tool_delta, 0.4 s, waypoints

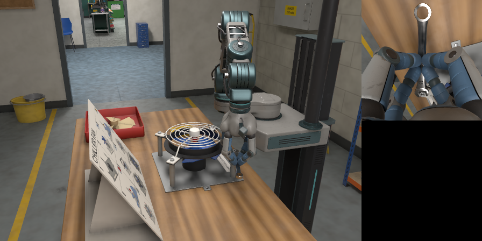R 169 480 852, 2 100 0, -66 1 75, 7, tips 0 -13 155, 13 0 155, 0 13 155, -14 0 156. Base. Camera 597, 0 38 92, 100 1 0

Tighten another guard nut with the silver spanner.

R513515500499501509493t500512494i480500488m500479487r522500486 B500500500
